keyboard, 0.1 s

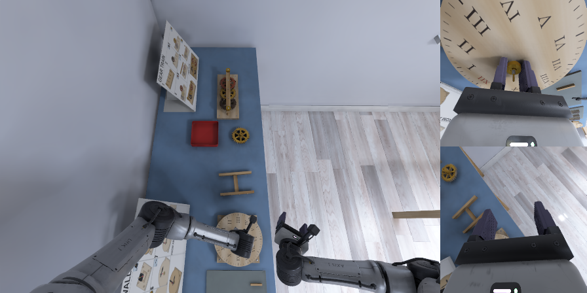R 266 750 -11, 38 64 66, 87 0 -50, 71. L 81 932 -79, 1 100 1, 71 0 -70, 25. Base. Head 0 69. Camera 984, 0 93 36, 100 0 0

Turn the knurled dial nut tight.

L> a1 w1 e12 x25
